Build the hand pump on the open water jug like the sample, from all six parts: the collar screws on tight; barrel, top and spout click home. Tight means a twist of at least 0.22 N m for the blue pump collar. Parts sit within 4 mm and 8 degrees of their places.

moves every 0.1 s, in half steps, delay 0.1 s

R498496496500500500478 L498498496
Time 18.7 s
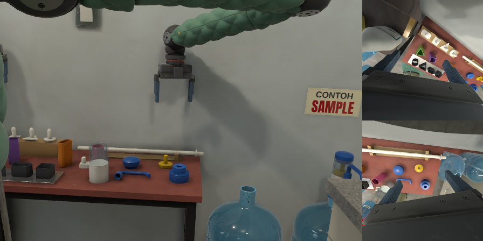C514 R496556549500600500595500531110e568469449 L335545546500600500595500530110e235482468

R500502489
R503510475500502500500
R507526454500508500500
R512540435500516500500
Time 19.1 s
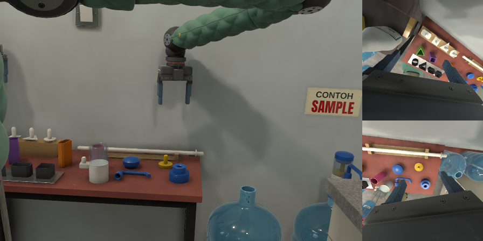C514 R497558546500600500596500529088e568468448 L335546546500600500595500530110e235482468

R515550425502524499500
R514556423502528499500
R512560424500530500500
R515562425498532501500
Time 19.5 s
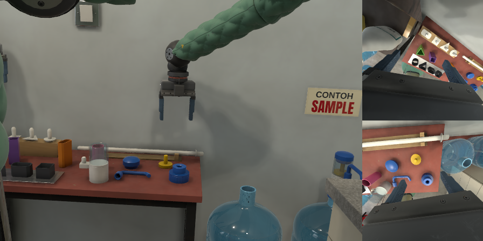C514 R500570531500600501599500512088e570459441 L335545546500600500595500531110e235482468

R515562427500532500500
R513564426500532500500 L499496498
R510564435500528500500
R508562447500522500500
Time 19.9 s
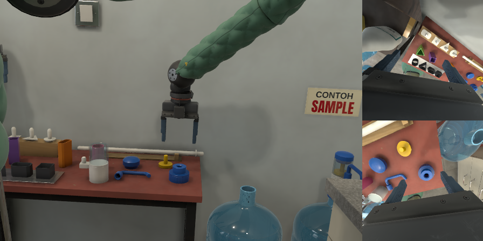C514 R503584516500600500599500488088e570454438 L335545546500600500595500530110e235482468

R505554465500514500500
R501542482500508500500
R500526494
hold
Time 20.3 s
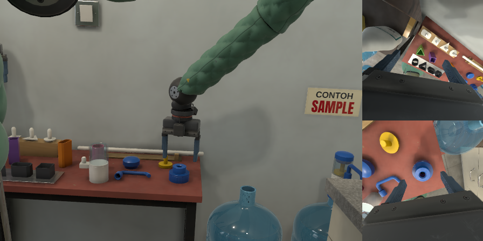C514 R504595510500600500598500479088e570457440 L335545546500600500595500530110e235482468

hold
hold
hold
hold
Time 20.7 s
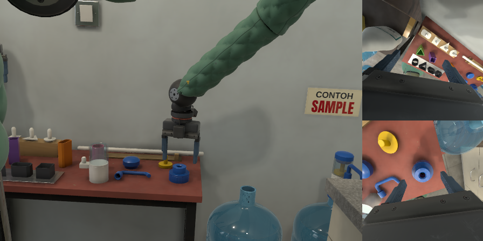C514 R504596510500600500598500479088e570457440 L335545546500600500595500530110e235482468

hold
R499494498
R498494496
hold
hold
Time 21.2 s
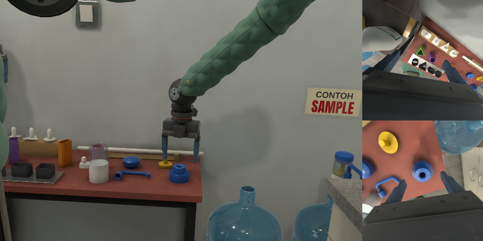C514 R504596510500600500598500479088e570457440 L335545546500600500595500530110e235482468

R499500498
R499514498
R500532500
R500548500
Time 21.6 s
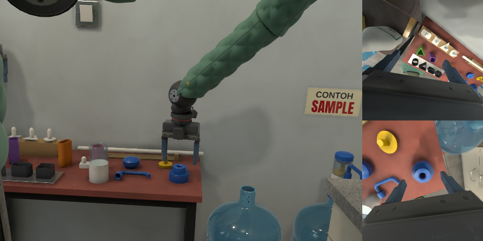C514 R504598510500600500598500479088e570458441 L335545546500600500595500530110e235482468

R497556499
R498550496
R498538496
R499516498
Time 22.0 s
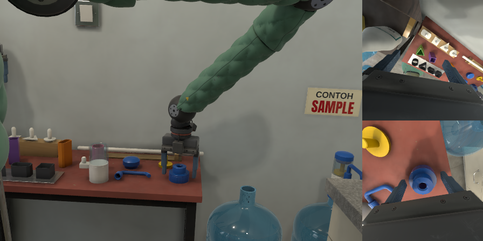C514 R504609510500600500598500479088e569466445 L335545546500600500595500530110e235482468

R499502498
hold
R498496496500500500460
R499496498500500500460
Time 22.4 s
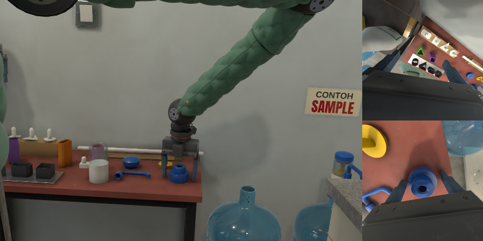C514 R504611510500600500598500479088e569468446 L335545546500600500595500530110e235482468

R499498498502500499460
R499498498502500499460
R499498498500500500490
R499498498500500500490
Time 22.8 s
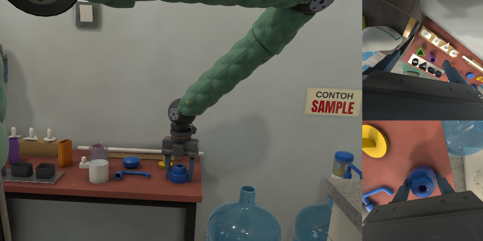C514 R504611510500600500598500479064e569468446 L335545546500600500595500530110e235482468

R499498498500500500490
hold
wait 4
R498478496
R499456498
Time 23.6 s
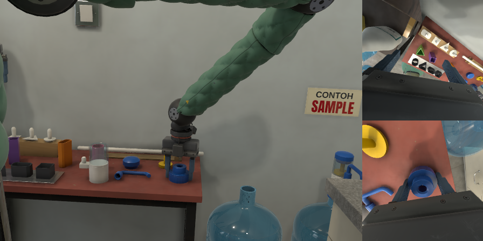C514 R504611510500600500598500479064e569468446 L335545546500600500595500530110e235482468

R504442500
R516440502e503474481
R541454511e504478479
R569474519
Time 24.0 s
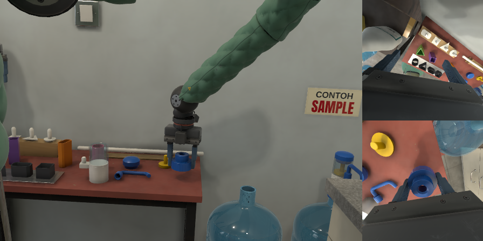C514 R507599511500600500598500479064e570460442 L335545546500600500595500530110e235482468

R591490527
R601500530
R604504531
R601504530
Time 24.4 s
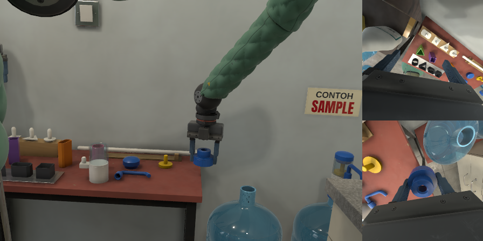C514 R526599517499600500598501479064e570455438 L335545546500600500595500530110e235482468

R601506530
R601508530
R601510530
R601514530
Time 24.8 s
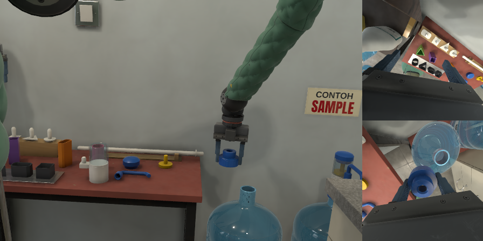C514 R548601524499600500598500479064e570454438 L335545546500600500595500530110e235482468

R581522523
R561528518
R534532510
R514528503
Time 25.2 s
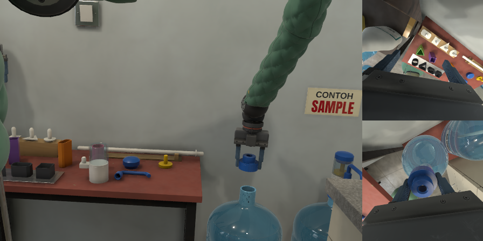C514 R564607529499600500598501479064e570459440 L335545546500600500595500530110e235482468

R501516497
hold
R498496496
hold
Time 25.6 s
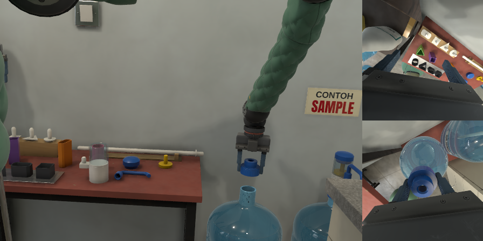C514 R565610529500600500598500479064e570462442 L335545546500600500595500530110e235482468

R498498496
R497508488
R495518478500500500506
R493524473
R493528473
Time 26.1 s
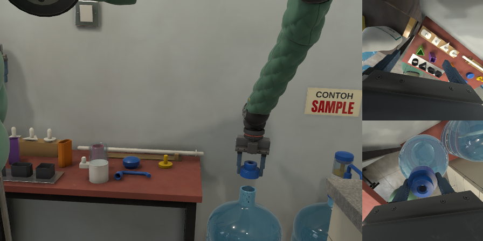C514 R565613527500600500598500479064e570462442 L335545546500600500595500530110e235482468

R496528480
R497526488
R498528494
R498528496
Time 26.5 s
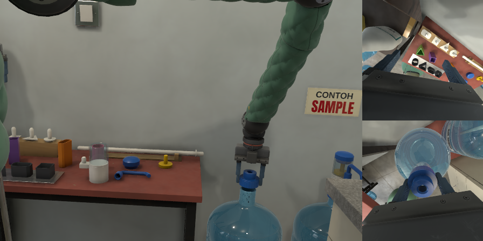C514 R564619523500600500598500479064e570465444 L335545546500600500595500530110e235482468

R499524498
R499520498
R499510498
hold
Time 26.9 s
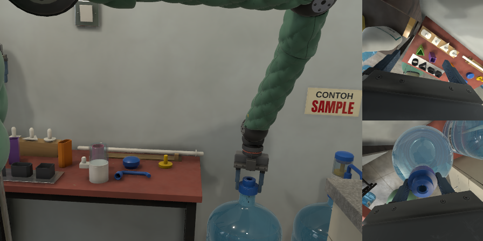C514 R564626523500600500598500479064e569469446 L335545546500600500595500530110e235482468

R499498498
L499498498
R499498498500504500500
R499498498500528500500
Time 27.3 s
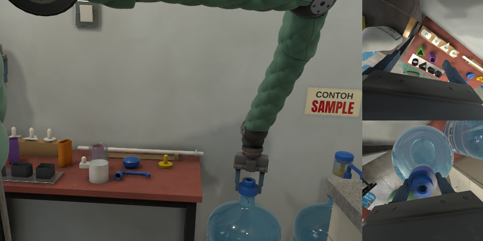C514 R564626523500600500597500478064e569470446 L335545546500600500595500530110e235482468

R499500498500556500500
R499498498500586500500
R499498498499606498500
R499498498500610500500
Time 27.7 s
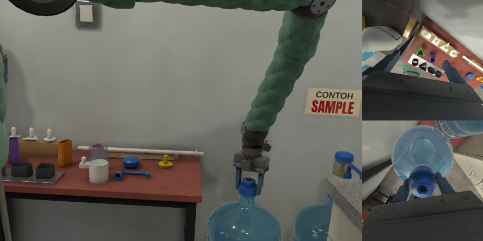C514 R564626523499600500577500436064e569470446 L335545546500600500595500530110e235482468

R499498498500610500500
R498498496499608498500
R498498496500612500500
R498498496500610500500
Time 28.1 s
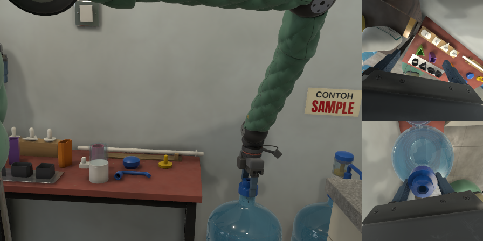C514 R564626523499600500507500400064e569469446 L335545546500600500595500530110e235482468

R498498496500610500500
R498496496500610500500
R498496496500608500500
R498496496500608500500e500520500 Le509504507
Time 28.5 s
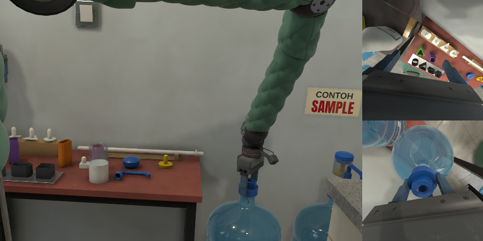C514 R564626523500600501433500426064e569469446 L335546546500600500595500530110e235482468

R498496496500610500500
R498496496500616500500
R498496496500616500500
R498496496500612500500
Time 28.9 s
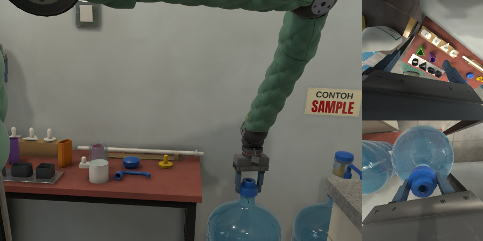C514 R564626523500600501400500496064e569470445 L335545546500600500595500530110e235482468

R498496496500608500500
R498496496500608500500
R498496496500608500500
R497496497500610500500
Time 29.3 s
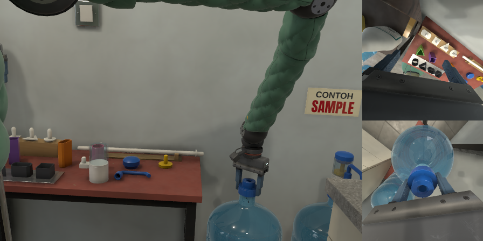C514 R564626523500600500427500569064e569470446 L335545546500600500595500530110e235482468

R497496497500612500500
R497496497500612500500
R497496497500608500500
R498496496500610500500
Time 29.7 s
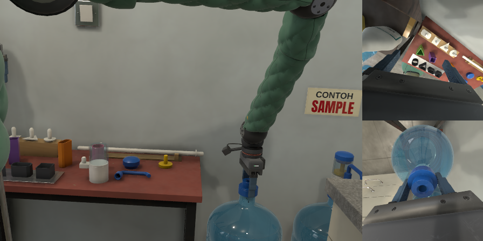C514 R564627523500600500500500600064e569470446 L335545546500600500595500530110e235482468

R498496496500612500500
R497496499500610500500
R497496499500590500500
R497496499500562500514
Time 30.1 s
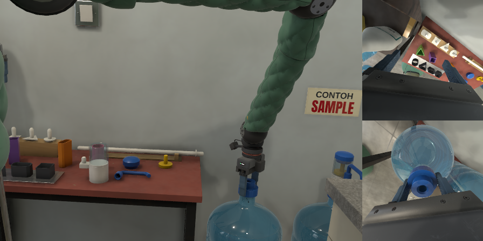C514 R564627523500600500571500570064e569470446 L335545546500600500595500530110e235482468

R499496498500532500500
hold
hold
R498496496500494500500
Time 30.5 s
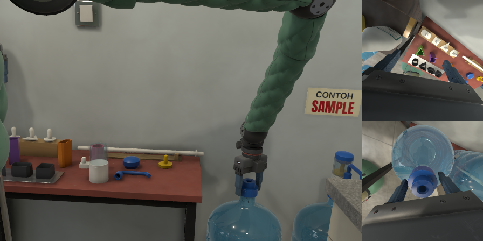C514 R564627523500600499584500554078e569470446 L335545546500600500595500530110e235482468

R498496496500470500500
R499496498502442499500
R499496498502416499500
R499496498500398500500
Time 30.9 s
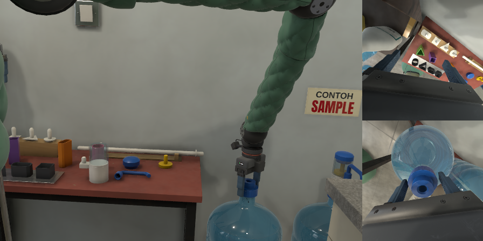C514 R564627523500600500565500576078e569470446 L335545546500600500595500530110e235482468

R497496499500392500500
R497496499500390500500
R499496498500388500500
R499496498500390500500
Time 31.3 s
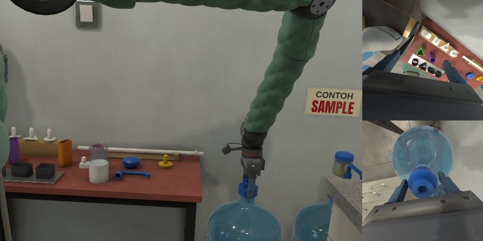C514 R564627523500600500491500600078e569470447 L335545546500600500595500530110e235482468

R498496496502388499500
R498496496502388499500
R500496496500390500500e500520500 Le509504507
R499496498500388500500
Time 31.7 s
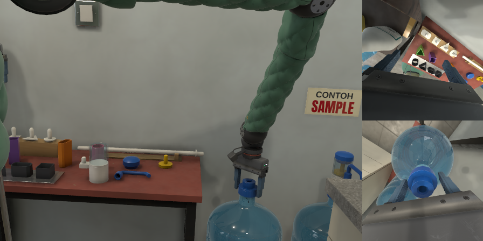C514 R564627523500600501422500562078e569469447 L335545546500600500595500530110e235482468

R498496501500382500500
R500498496500382500500
R498496496500390500500
R499494498500390500500
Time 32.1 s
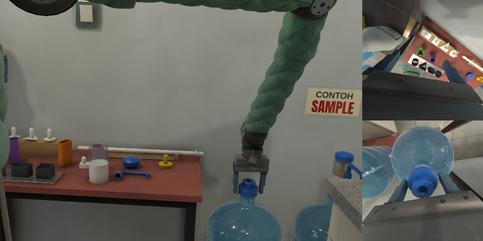C514 R564627523500600500401500484078e569470446 L335545546500600500595500530110e235482468

R499496498500390500500
R501496497500388500500
R499496498500396500500
R499496498500418500500
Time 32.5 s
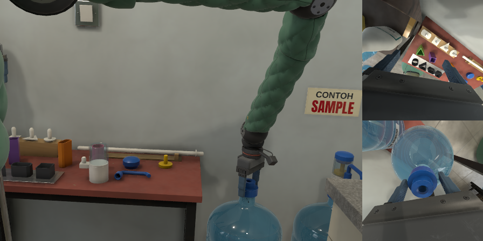C514 R564627523500600500443500418078e569470446 L335545546500600500595500530110e235482468

R499498498500444500483
R499496498500472500500
hold
hold
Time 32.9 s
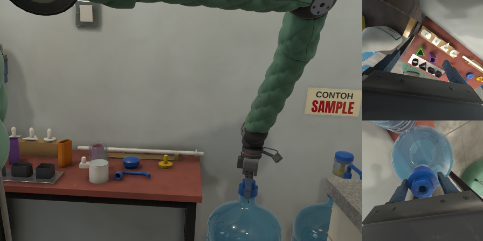C514 R564627523500600500475500403065e569470446 L335545546500600500595500530110e235482468

hold
hold
R498496496502508499495
R498496496502534499500
R497496497502564499500
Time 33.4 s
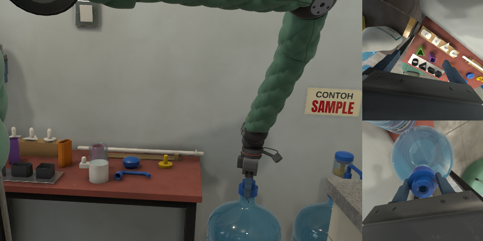C514 R564627523500600500466500406065e569470446 L335545546500600500595500530110e235482468

R497496497502590499500
R497496497502606499500
R498496496502610499500
R498496496502612499500
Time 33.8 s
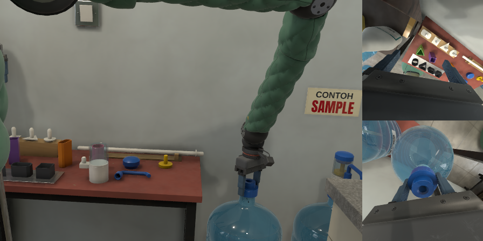C514 R564627523499600500413499452065e569470446 L335545546500600500595500530110e235482468

R498496496502614499500
R497496497502612499500
R497496499499610498500
R497496499499612498500
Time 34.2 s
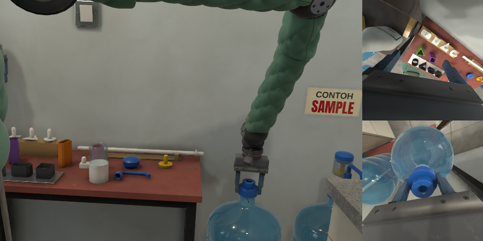C514 R564627523499600500402499521065e569470446 L335545546500600500595500531110e235482468

R499496498499612498500
R499496498499612498500
R499496498499612498500
R499496498499612498500
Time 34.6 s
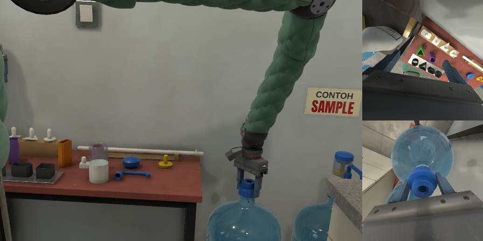C514 R564627523500600501458499591065e569470447 L335545546500600500595500530110e235482468

R499496498499612498500
R499496498500612500500
R499496498500610500500e500522500 Le509504507
R499496498500610500500
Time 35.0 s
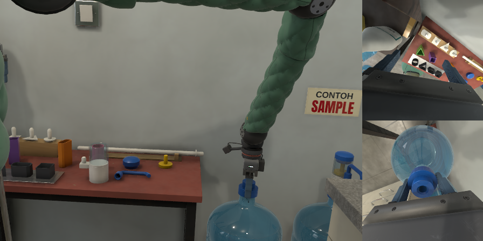C514 R564627523500600501527499596065e569470447 L335545546500600500595500530110e235482468

R499496498498608501500
R498496496500586500500
R498496496500552500500
R498496496498524501500
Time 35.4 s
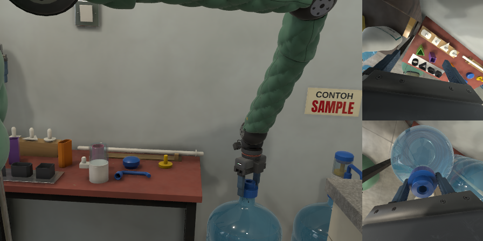C514 R564627523501600500580499559065e569471446 L335545546500600500595500530110e235482468

hold
hold
R498496496500500500513
hold
hold
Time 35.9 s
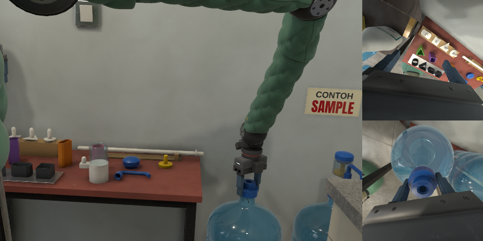C514 R564627523501600500584499554066e569471446 L335545546500600500595500530110e235482468

hold
R499496498500498500500
R499496498500474500500
R499496498500446500500
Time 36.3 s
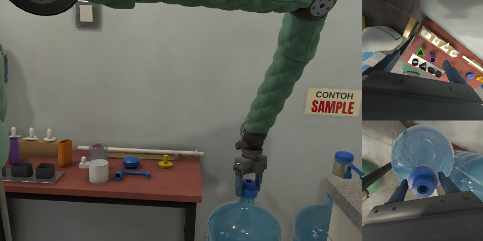C514 R564627523500600500583500556078e569471446 L335545546500600500595500530110e235482468

R499496498500418500500
R499496498500400500500
R498496496500388500500
R498496496500390500500
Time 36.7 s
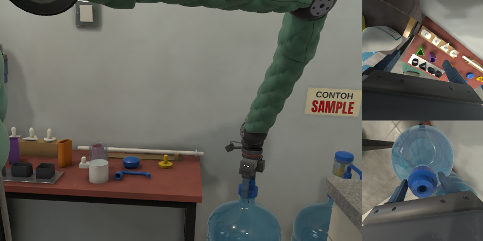C514 R564627523500600500533500594078e569471446 L335545546500600500595500530110e235482468

R499496498500390500500
R497496499500388500500
R497496499500390500500
R499496498502388499500
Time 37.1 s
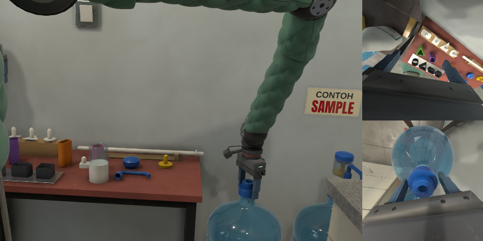C514 R564627523500600500454500589078e569470446 L335545546500600500595500530110e235482468

R501496497502390499500
R498496496500390500500
R498496496500390500500
R498496496500388500500
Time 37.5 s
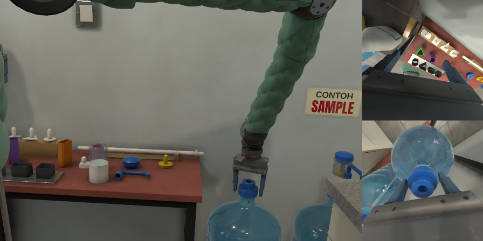C514 R564627523500600500404500527078e569470446 L335545546500600500595500530110e235482468

R499496498500388500500
R499496498500388500500
R499496498500390500500
R499496498500388500500
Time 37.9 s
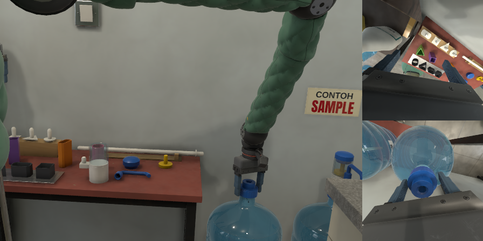C514 R564627523500600500420500440078e569470446 L335545546500600500595500530110e235482468

R499496498500394500500
R499496498500414500500
R499496498500440500483
R499496498500468500500
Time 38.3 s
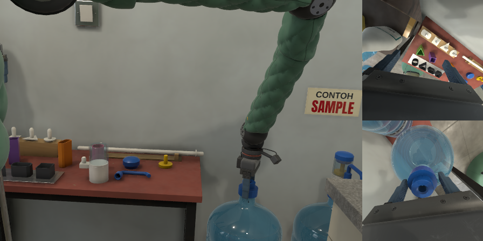C514 R564627523500600500467500406078e569470447 L335545546500600500595500530110e235482468

hold
hold
R498496496500508500500
R498496496500530500500
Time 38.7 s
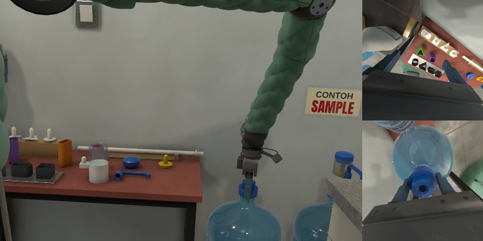C514 R564627523500600500475500403065e569470447 L335545546500600500595500530110e235482468

R498496496502556499494
R498498496502582499500
R498498496502600499500
R498498496500606500500
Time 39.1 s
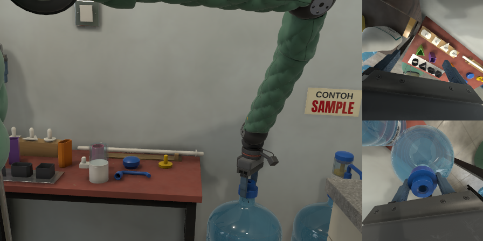C514 R564627523500600500435500424065e569470447 L335545546500600500595500530110e235482468

R498498496502610499500
R498498496502610499500e500520500 Le509504507
R498498496500608500500
R498498496500614500500
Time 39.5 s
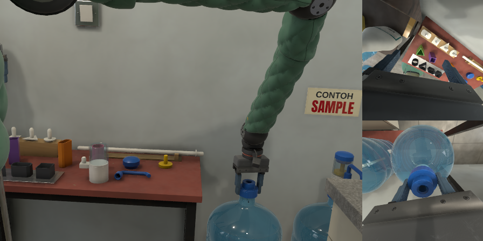C514 R564628523499600500401500489065e569470446 L335546546500600500595500530110e235482468

R498498496499614498500
R498498496499606498500
R497498497499608498500
R498498496499610498500
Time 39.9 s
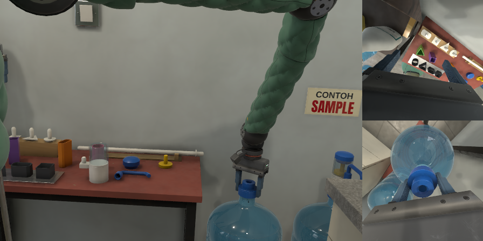C514 R564628523500600501432499573065e569471446 L335545546500600500595500530110e235482468

R498498496500606500500
R498498496500594500500
R498496496499580498500
R497496497500566500500
